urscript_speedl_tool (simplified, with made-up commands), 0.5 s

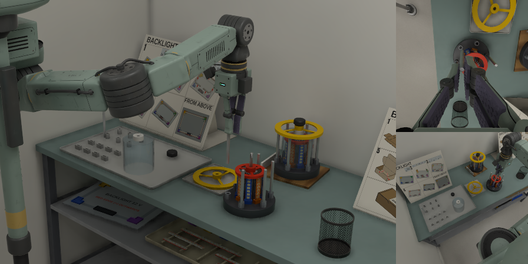R 94 602 1542, 0 100 0, 64 0 77, 7. Camera 827, 1 37 93, 100 -2 0

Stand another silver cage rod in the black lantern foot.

speedl(in_tool([-0.012, -0.004, -0.002, -0.01, -0.01, 0.00]), a=5)
rq_move(255)
